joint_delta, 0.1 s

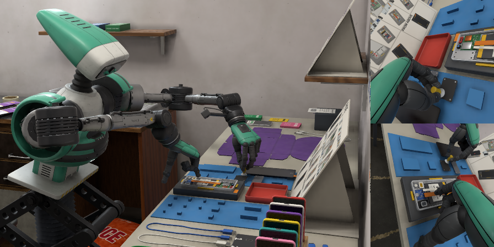R joints 132 53 -111 128 90 -48 29, 449 -54 56, -9 1 -100, 66 75 -5, 72, tips 15 -12 123, 15 106 124, 6 44 74, -10 40 66, -21 39 60. L joints 94 50 -72 100 81 -59 3, 605 117 47, 4 -3 -100, -70 71 -4, 5, tips 15 -36 125, 24 -56 126, 6 -56 125, -10 -43 57, -22 -41 52. Torso joints 129. Base. Camera 907 -1483 614, -29 92 -25, 96 29 -2

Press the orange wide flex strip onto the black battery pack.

R503498495509476492544499t500500500i500500500m500500500r500500499l501500500 L499500500499500500499495t501492497i499506498m500504498r500500499l500500500 B500500500
